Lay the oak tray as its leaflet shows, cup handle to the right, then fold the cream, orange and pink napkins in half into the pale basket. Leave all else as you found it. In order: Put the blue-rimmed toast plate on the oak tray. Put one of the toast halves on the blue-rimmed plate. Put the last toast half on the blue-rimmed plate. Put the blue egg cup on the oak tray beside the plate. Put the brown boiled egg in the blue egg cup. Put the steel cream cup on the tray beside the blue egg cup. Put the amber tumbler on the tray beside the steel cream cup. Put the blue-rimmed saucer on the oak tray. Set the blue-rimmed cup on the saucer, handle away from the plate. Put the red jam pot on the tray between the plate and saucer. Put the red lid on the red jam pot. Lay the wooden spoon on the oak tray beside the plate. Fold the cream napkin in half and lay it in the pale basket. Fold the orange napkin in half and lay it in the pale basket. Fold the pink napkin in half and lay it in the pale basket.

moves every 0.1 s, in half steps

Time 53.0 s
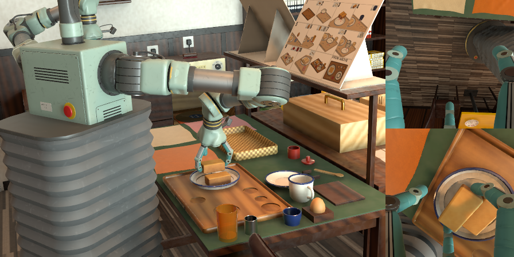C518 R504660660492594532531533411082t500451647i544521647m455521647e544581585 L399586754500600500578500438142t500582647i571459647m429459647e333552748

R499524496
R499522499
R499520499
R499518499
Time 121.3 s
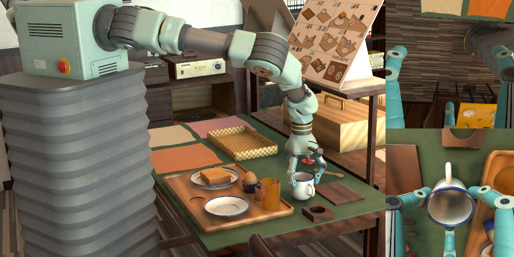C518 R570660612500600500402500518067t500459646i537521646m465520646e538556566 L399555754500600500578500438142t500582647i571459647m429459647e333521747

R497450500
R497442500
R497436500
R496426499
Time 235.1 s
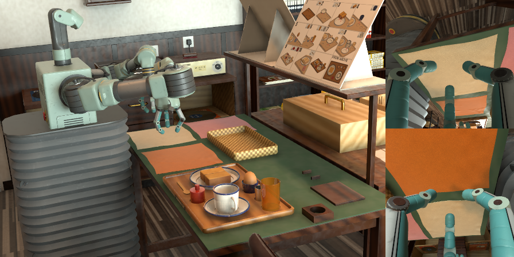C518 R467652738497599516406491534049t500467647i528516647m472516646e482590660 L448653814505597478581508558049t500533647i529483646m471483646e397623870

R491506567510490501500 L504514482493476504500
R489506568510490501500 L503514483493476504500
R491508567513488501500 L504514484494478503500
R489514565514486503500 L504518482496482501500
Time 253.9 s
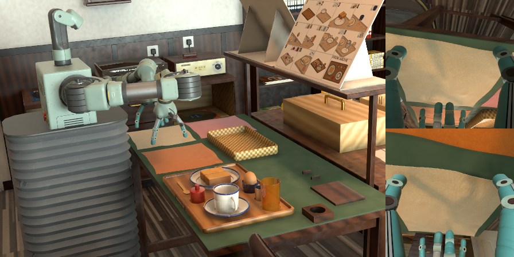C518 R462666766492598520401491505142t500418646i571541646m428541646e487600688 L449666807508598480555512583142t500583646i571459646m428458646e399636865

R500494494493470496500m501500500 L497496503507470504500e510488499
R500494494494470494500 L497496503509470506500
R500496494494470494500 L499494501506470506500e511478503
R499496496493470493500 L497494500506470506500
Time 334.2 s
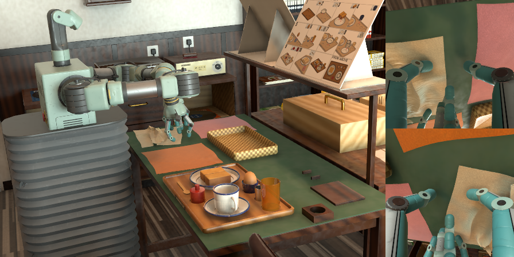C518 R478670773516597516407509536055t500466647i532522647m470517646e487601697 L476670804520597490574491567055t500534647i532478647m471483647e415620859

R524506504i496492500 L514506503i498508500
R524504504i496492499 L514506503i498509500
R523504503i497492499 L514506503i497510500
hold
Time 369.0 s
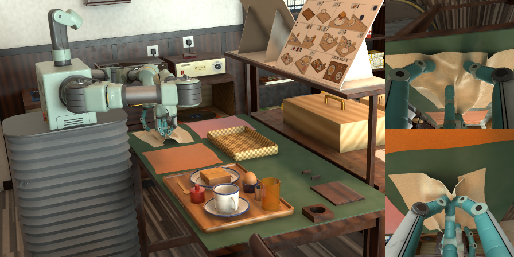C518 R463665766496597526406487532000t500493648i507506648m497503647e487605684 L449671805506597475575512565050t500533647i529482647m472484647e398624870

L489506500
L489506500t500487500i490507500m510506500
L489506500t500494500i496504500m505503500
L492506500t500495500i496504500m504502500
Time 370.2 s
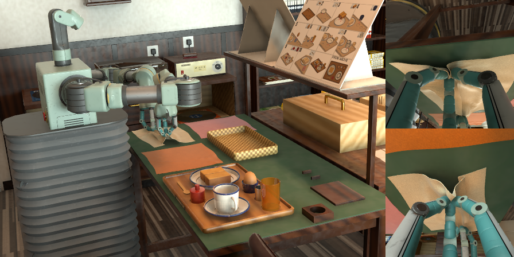C518 R463665766496597526406487532000t500493648i507506648m497503647e487605684 L445673806506597475575513565007t500512644i511493644m492494644e394624871

Lt500511504i510495505m485493505
Lt500511504m495497502
L499502501t500511504m500500499
Lt500511504i506497503
Li507497503m502501499
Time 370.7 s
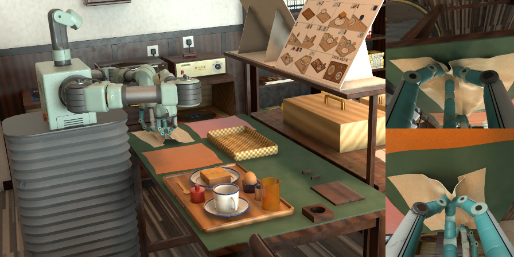C518 R463665765496597526406487532000t500493648i507506648m497503647e487605684 L445672806506597475575513565017t500515646i514492646m483490647e394624871

Lt500511504
Lt500511504
Lt500511504i507497503
Lt500512504
Li507497503
hold
hold
Li507497502
Lt500511503
hold
Li507497502
Lt500511504i507497503
hold
Lt500510504
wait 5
Lt500509503i506498502
hold
hold
Lt500508503
hold
hold
hold
Lt500507503i505498502
Li505499502
hold
Lt500507503
hold
hold
Lt500506502
hold
Li505500502
hold
hold
hold
hold
Li504500501
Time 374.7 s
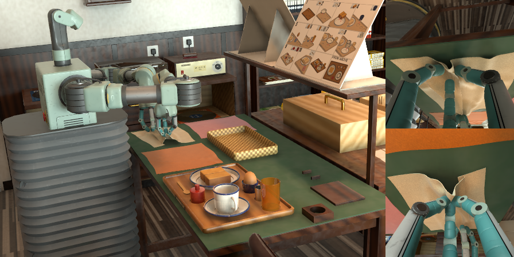C518 R463665765496597526406487532000t500493648i507506648m496503647e487605684 L445672806506597475575513565020t500518646i516490647m484491646e394624871

Lt500505502i504501501
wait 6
Li504502501
hold
hold
hold
Lt500504501
Li503502501
hold
Lt500504502
Li503503501
hold
Lt500503502
hold
hold
L497506500t500497501i498504500m503502500
L496506501t500495500i496504500m504502500
L493506501t500494500i495503500m504502500
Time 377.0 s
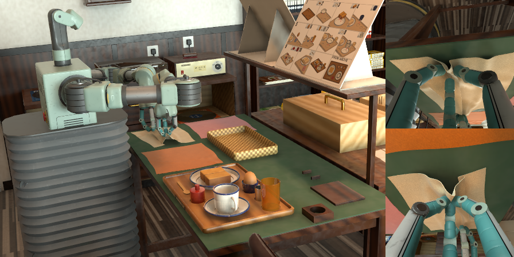C518 R463665766496597526406487532000t500493648i507506648m496503647e487605684 L446672806506597475575512566015t500515647i514493647m487492646e394624871

L489506500t500494499i495503499m504502500
L486506500t500494499i495503499m504502500
Lt500495500i495503500m504502500
L489504500t500495500m504503500
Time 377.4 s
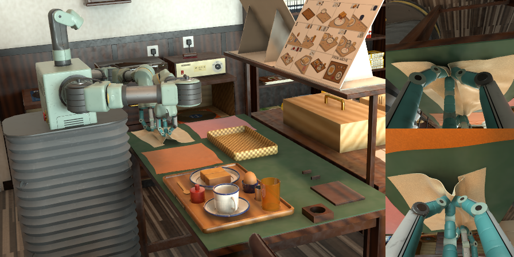C518 R463665766496597526406487532000t500493648i507506648m496503647e487605684 L445672806507597475575512566004t500510647i509495647m491494647e393624872

L490504499t500495500i496502500m504503500
L490504499t500494500i495503500m505503500
Lt500493499i494504499m505503499
Lt500498499i494505499m506504499
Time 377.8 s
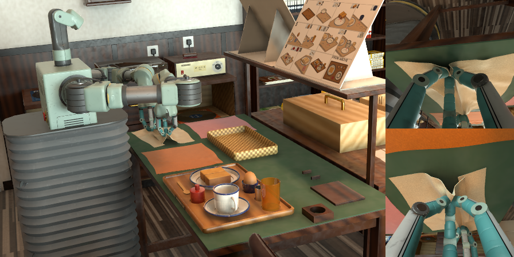C518 R463665766496597526406487532000t500493648i507506648m496503647e487605684 L444672807507597475575512565002t500509649i507495649m492495648e392624872

Li497503498m507505498
Lt500494497i495504497m504503497
Lt500488495i489506493m509506493
Lt500484492i483510489m515509489
Lt500481490i480513485m519512486
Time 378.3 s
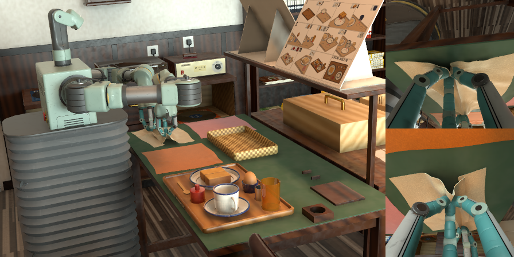C518 R463665766496597526406487532000t500493648i507506648m496503647e487605684 L444672807507597475575512565000t500508648i506495648m494495648e392624872

Li480513486
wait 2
R497496497 L494502497
R497494497 L494498497
R496490499 L496492499
R494488497 L499486499
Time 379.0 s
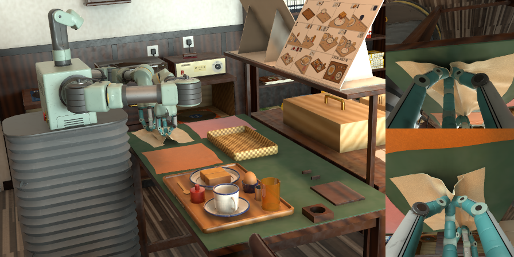C518 R463665765496597526406487532000t500493648i507506648m496503647e487604684 L444672807506597475574513566000t500508648i506495648m494495648e392624872

R494486497 L501478499
R494486494 L504472499t500486493i485511490m513510491
R494484494 L504470499t500490495i489508493m509507494
R493482493 L506468500
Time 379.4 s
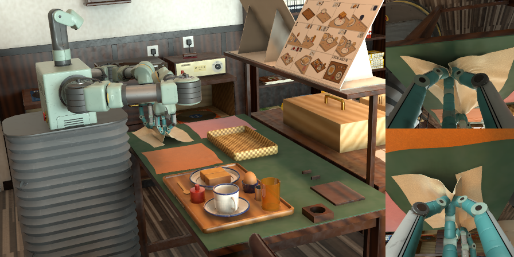C518 R462663765496597526406487532000t500493648i507506648m496503647e487603684 L444668807506597475574513566000t500508648i506495648m494495648e393622872

R491480494 L506466500
R490478493500498500500 L507464501
R490478493 L507464501
R491478492500496500500 L509464503
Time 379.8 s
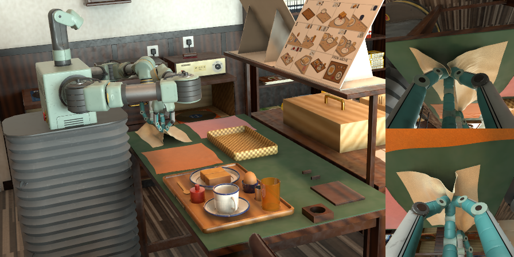C518 R461659764496597526406487531000t500493648i507506648m496503647e487601683 L446663807506597475575513565000t500508648i506495648m494494648e395619872

R491480492 L507466504
R491480492500496500500 L509468506
R490482493 L509470506
R491484494 L507472504
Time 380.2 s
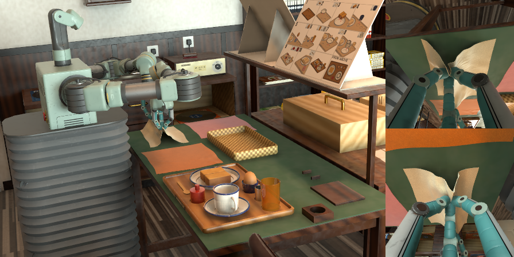C518 R460657763495597526405487529000t500493648i507506648m496503647e487599683 L447658808506597475575513565000t500508648i506495648m494494648e396616872

R493486493500498500500 L507476504
R494486494 L506480503
R494490494 L504486501
hold
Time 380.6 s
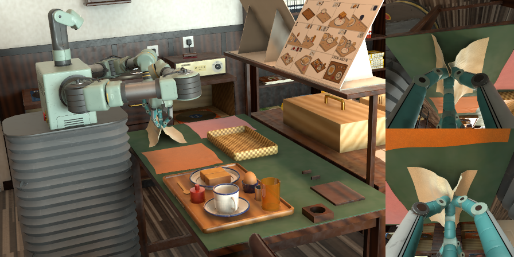C518 R459655763495597526405487529000t500493648i507506648m496503647e487598682 L448655809506597475574513565000t500508648i506495648m494494648e396614872

hold
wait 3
R500492497 L499492499
R501486499 L501486499
R504478499 L503478500
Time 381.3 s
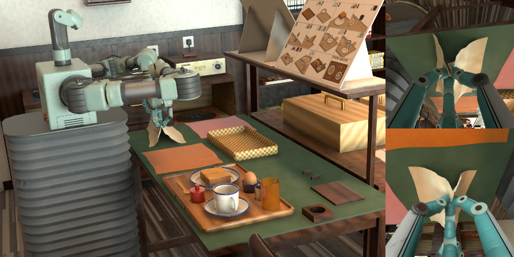C518 R459654763495597526405487529000t500493648i507506648m496503647e487598682 L448654809506597475574513565000t500508648i506495648m494494648e397614872

R504474499 L504472499m509508494
R507468499 L506466500
R507462499 L508462500
R510458499 L508458500
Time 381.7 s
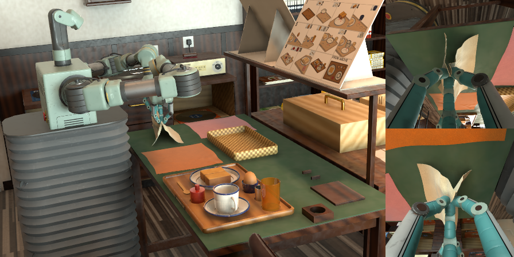C518 R460650763495597526405487529000t500493648i507506648m496503647e487595682 L450650809506597475574513565000t500508648i506495648m494494648e398611872

R510456499 L508456500
R510456499 L508454500
R508456497 L509454503
R507456499 L507456501
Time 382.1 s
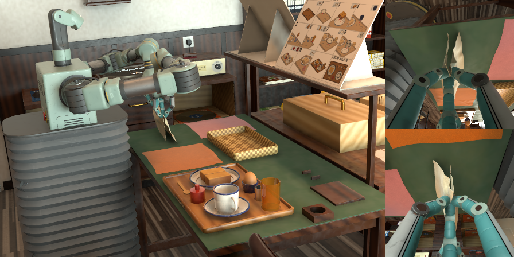C518 R462643763495597526405487529000t500493648i507506648m496503647e486591681 L451643809506597475575513565000t500508648i506495648m494494648e400607871

R507458499 L507458501
R507462499t500511494i488491492m510494493 L506462500t500488494i488509492m511509493
R506468497t500512494i486490491m511493493 L506468500t500487494i486510491m513510492
R504474499t500513493i485489490m513492491 L506474500t500485492i484511489m514511490
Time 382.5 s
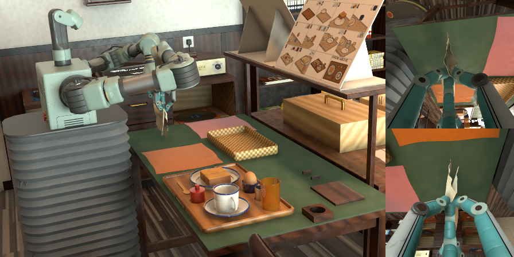C518 R463637763495597526405487529000t500493648i507506648m496503647e485587681 L452637810506597475575513565000t500508648i506495648m494494648e401603870

R503480497t500514492i483488488m515491490 L503480500t500484492i483512488m516512489
Rt500516491i482487487m516490489 Lt500483491i481513487m517513488
Ri481487487m517489488 L500492500i480514486m518513487
hold
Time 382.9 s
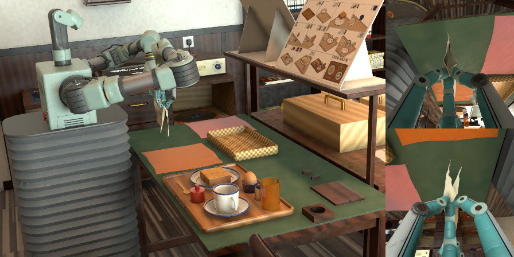C518 R464635763495597526405487529000t500493648i507506648m496503647e485585681 L453635810505597475575513565000t500508648i506494648m495494648e402601870

hold
hold
hold
hold
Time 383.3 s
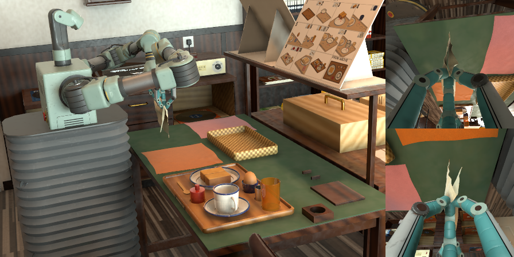C518 R464635763495597526405487529000t500493648i506506648m496503647e485585681 L453635810505597475575513565000t500508648i505495648m495494648e402601870

hold
hold
hold
hold
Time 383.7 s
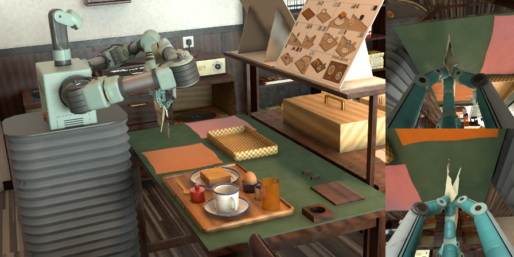C518 R464635763495597526405487529000t500493648i506506648m496503647e485585681 L453635810505597475575513565000t500508648i505495648m495494648e402601870

hold
hold
hold
hold
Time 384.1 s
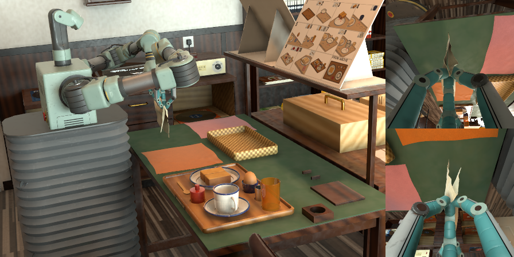C518 R464635763495597526405487529000t500493648i506506648m496503647e485585681 L453635810505597475575513565000t500508648i505495648m495494648e402601870

hold
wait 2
R503496491 L501498493
R510496484 L508496486501498499500
R517494477500498497500 L514496477
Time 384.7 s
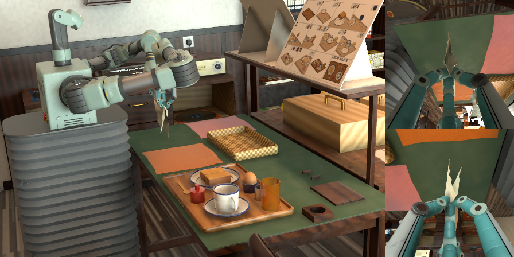C518 R464635763495597526405487529000t500493648i506506648m496503647e485585680 L454635809506597475574513565000t500508648i505495648m495494648e402601870

R524494470 L521494470503498497500
R528494463499498496500 L527494464503498497500
R534494457 L529492459503498494500
R538492450500498494500 L534492452503496494500
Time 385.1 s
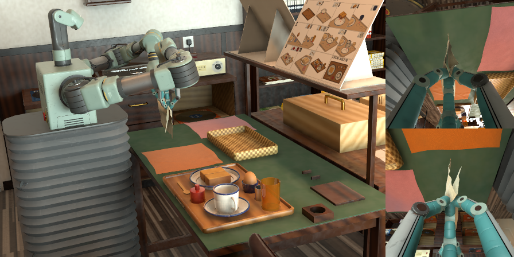C518 R468634759496597525405489528000t500493648i506506648m496503647e484585674 L457634805507597476574511566000t500508648i505495648m495494648e408601866

R542492446500498494500 L539492446503496494500
R546490442499498493500 L543490442503496494500
R549490439499498493500 L546490439503496494500
R552490439499498493500i481487486 L548490437504496493500
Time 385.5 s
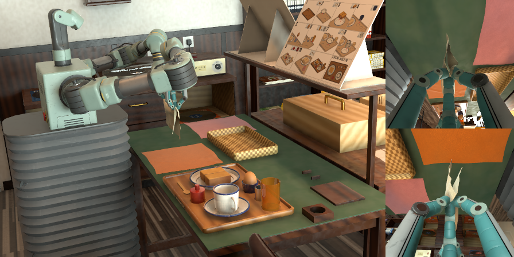C518 R476633749499597525404492527000t500493648i506506648m496503647e482585665 L465633796510597477573508568000t500508648i505495648m495494648e417599860

R553490437499498493500 L548490435504494493500
R552490436499498493500 L548490435
R552490436499498493500 L548490435503496494500
R551490437499498493500 L548490437504496493500
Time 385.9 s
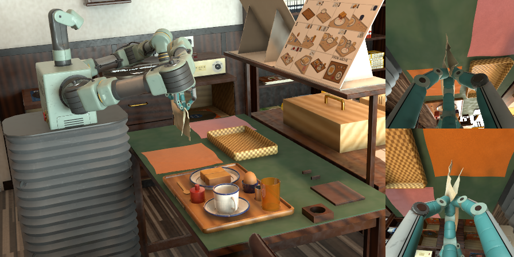C518 R485632739502597525403495525000t500493648i506506648m496503647e479584655 L473632785513597480571505570000t500508648i505495648m495494648e426597851

R552490439499498493500e477494452 L548490437504496493500
R552490439499498493500 L548490437504496493500
R551490440500498492500 L548490437504494493500
R551488440500498492500 L546490436
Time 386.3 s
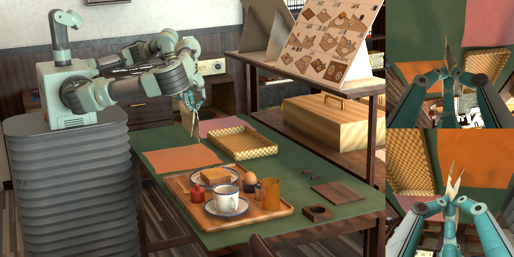C518 R494631730505597525403499524000t500493648i506506648m496503647e475584647 L481631776517597482570501571000t500508648i505495648m495494648e433595841

R549488439499498493500 L546490436504494493500
R551488437499498493500t500514492i484488488m515491490 L548490437504496493500
R551490440499498493500t500510495i488491493m510494494 L548490437504496493500
R551490440499498493500t500509495i490492493m508495495 L546490439504496493500
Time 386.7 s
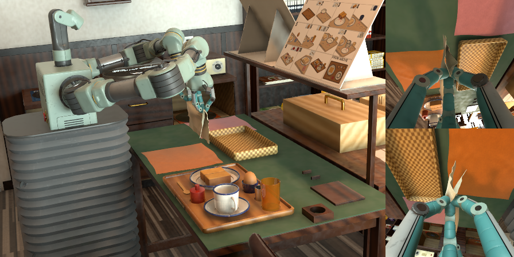C518 R502630721508596525403502523000t500493648i506506648m496503647e472584641 L488629767520597485569497573000t500508648i505495648m495494648e439592830

R552490442499498493500 L548490440504496493500
R555490444499498490500i490492493 L552490445503496491500
R559490452499498490500 L558492450503494491500
R566492464499500490500 L563494464504496490500
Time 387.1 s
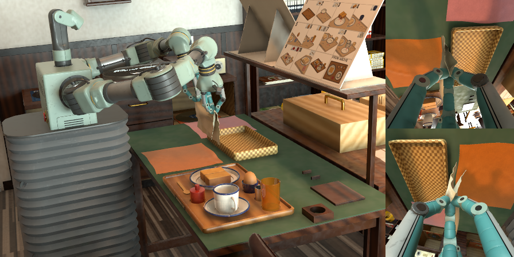C518 R512629711512596525403507522000t500493648i507506648m496503647e469585637 L498628756524596487567493574000t500508648i505495648m495494648e444589819

R571496480499500490500 L569496481506496491500
R569502498499500490500 L568502500506498491500
R564510509499502490500t500510495i489491493m509494495 L562510511506498491500
R551520514t500511494i487490491m511493493 L550522515
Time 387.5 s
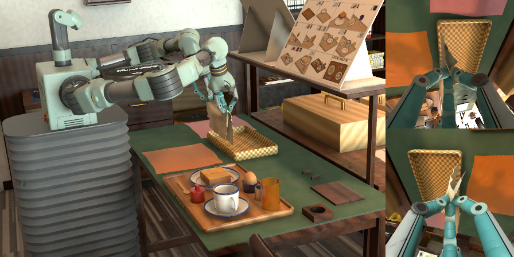C518 R524629709517595525403511522000t500493648i507506648m496503647e471585640 L509628754528596491565488575000t500508648i505494648m495494648e446588810

R538528512t500513493i486490490m512492492 L540530514
R526532508t500514493i484489489m514491491 L526534511
R514532506500500497500t500515492i482488488m515490490 L516534507
R507528504t500516491i481487487m517490488 L506530506
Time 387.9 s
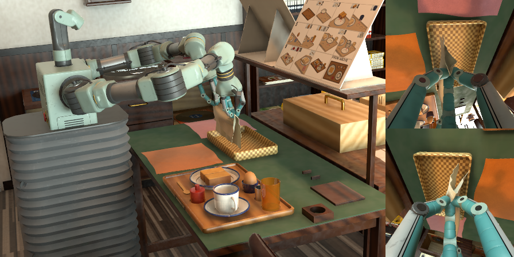C518 R530634711518595524403513522000t500493648i506506648m496503647e474587643 L515634756529595492565487575000t500508648i505494648m495494648e447591808

R503522503 L501524504
R499514501i481487486
hold
hold
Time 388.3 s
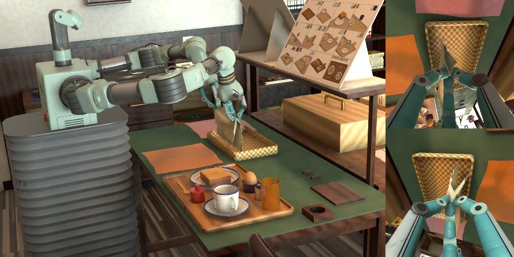C518 R530637711519595524403514522000t500493648i506506648m496503647e474589643 L515637756529595492565487575000t500508648i505494648m495494648e447593808

L497500503
hold
hold
hold
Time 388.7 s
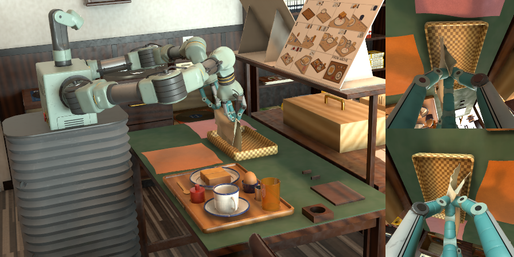C518 R530637711519595525403514522000t500493648i506506648m496503647e474589643 L516637756530595492565486575000t500508648i505494648m495494648e447593808

R492500500 L493502501
R487502499 L489504500
R484508496 L484510499
R484512496 L484514499e499522507
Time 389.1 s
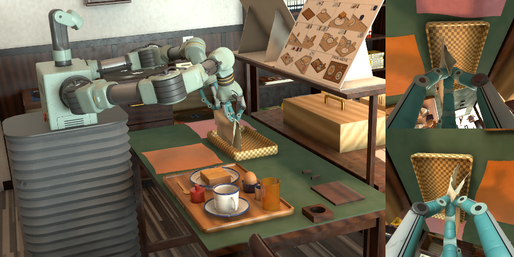C518 R530638711519595525403514522000t500493648i506506648m496503647e474590642 L515638756530595492565486575000t500508648i505494648m495494648e447594809

R490518499 L490518501500500497500e503526503
R496522501501500499500 L496522504
R501524504 L503526506
R507524504500500497500 L507526507501500499500
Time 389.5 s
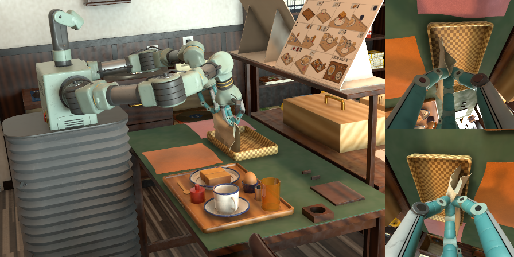C518 R529642711520595525403514522000t500493648i506506648m496503647e473592641 L514641755531595492565486575000t500508648i505494648m495494648e447598810

R510524504500502497500 L510526507503498497500
R513522507500502494500 L513524507503498494500
R514522506500502494500 L514524508503498494500
R516520507500500494500 L517522508503500494500
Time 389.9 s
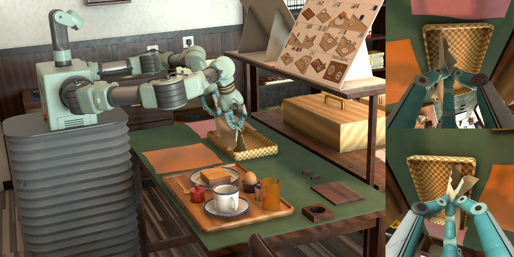C518 R531646711522594525404516523000t500493648i506506648m496503647e474594642 L516645756532594493564484575000t500508648i505494648m495494648e448600810

R516520507500500494500e509510511 L518522510
R517520508500502494500e510504515 L518522510504500496500
R517520508500502494500e510506515 L517522508
R516522507500502494500e510510515 L517522508504498496500
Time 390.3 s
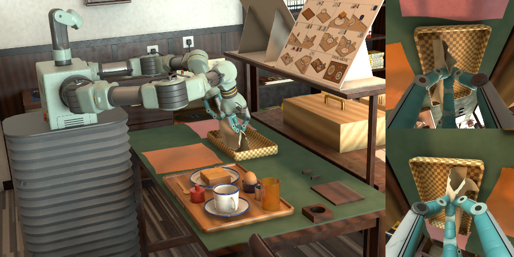C518 R535650713524594525404519523000t500493648i506506648m496503647e475595643 L520649757534594495564481575000t500508648i505494648m495494648e448602808

R516520507e510514515 L517522508
R516520507500500494500e510514515 L517520508503498494500
R516518507e509516514 L514520508503500494500
R514518506500500494500 L514518508
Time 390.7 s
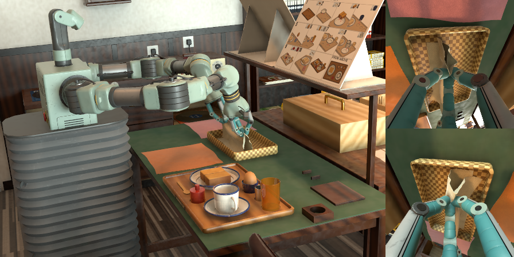C518 R538653714527593525405521523000t500493648i506506648m496503647e476597645 L523653758536593496563479575000t500508648i505494648m495494648e448605807

R511514506499502496500 L511516508503500497500
R510512504499502496500 L510514507503500497500
R507510504 L509512506
R504508504 L506508506
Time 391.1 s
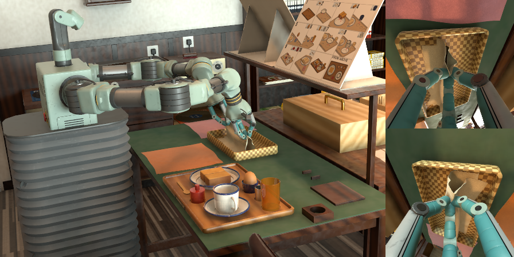C518 R540656714529593524406523523000t500493648i506506648m496503647e477598646 L525656759537593497563477574000t500508648i505494648m495494648e448606805

R503504503500500497500 L504504504501498499500
hold
hold
L497498503
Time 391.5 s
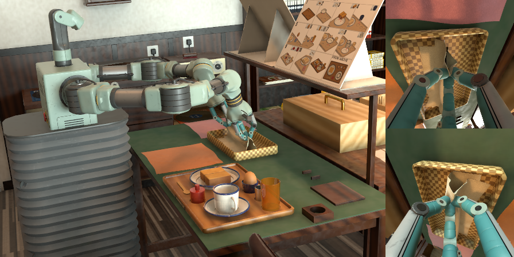C518 R541657715530592524406524523000t500493648i506506648m496503647e477599647 L526656759538593498562476575000t500508648i505494648m495494648e449607804

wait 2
R493492499 L493494501
R489488497500502503500 L489488500499500501500
R484480496 L486482500
R482476496500500506500 L482476499497500503500
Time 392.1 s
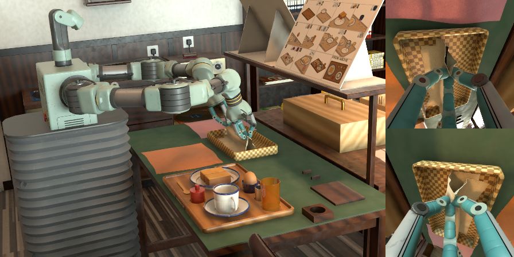C518 R540656714529593524406523524000t500493648i506506648m496503647e477598646 L525656759537593498562477575000t500508648i505494648m495494648e449606805

R479474496 L479474499497500503500
R477472494500500506500 L477472497496502504500
R477470494499500507500 L477472497497502506500
R476470493499500507500 L477472497497500506500
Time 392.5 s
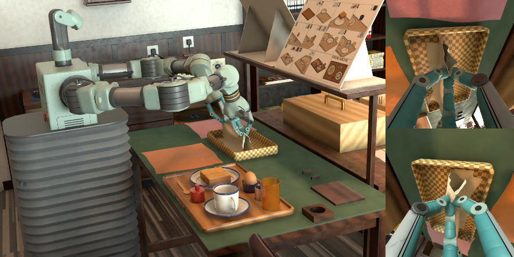C518 R538653713527593524405521523000t500493648i506506648m496503647e476596645 L523652758536593496563479575000t500508648i505494648m495494648e448604807

R475472495499500507500 L475472497497500506500
R473474493499500507500 L473474496497500506500
R470476493500498508500 L470478496496500507500
R469480492499498510500 L469480495494500509500
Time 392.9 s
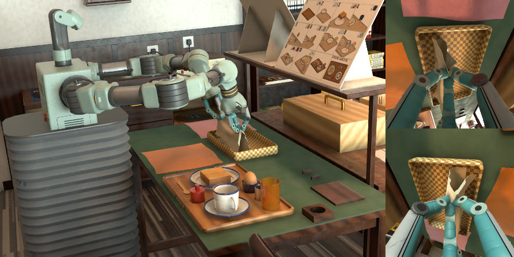C518 R534649712522595524404517523000t500493648i506506648m496503647e475594644 L519648757532594494564483575000t500508648i505494648m495494648e448601808

R467482490499498510500 L469484495494500509500
R467486490497500509500 L469486495496502507500
R469488492499500507500 L470490493496502507500
R470490493499500507500 L473490496496500507500
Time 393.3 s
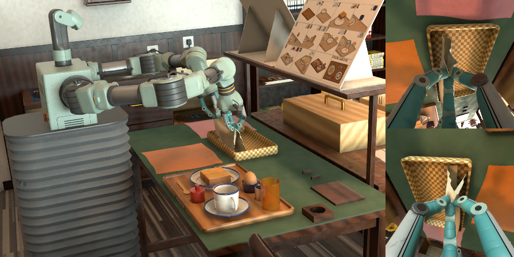C518 R529647711518596523403513522000t500493648i506506648m496503647e474593642 L514646755528596492565487575000t500508648i505494648m495494648e448600809

R475490495499500507500 L476492496497500506500
R480492494500500506500 L482492499499500504500
R486494497 L486494500
L492496500499500501500
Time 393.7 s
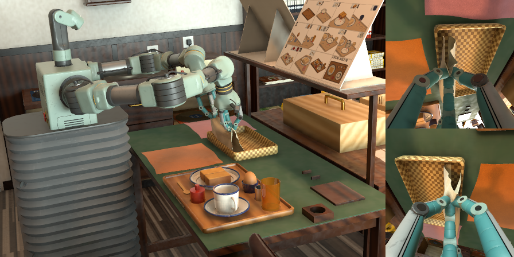C518 R526646710515596523403510522000t500493648i506506648m496503647e473592641 L512646755526596491565490575000t500508648i505495648m495494648e447600810

hold
hold
hold
hold
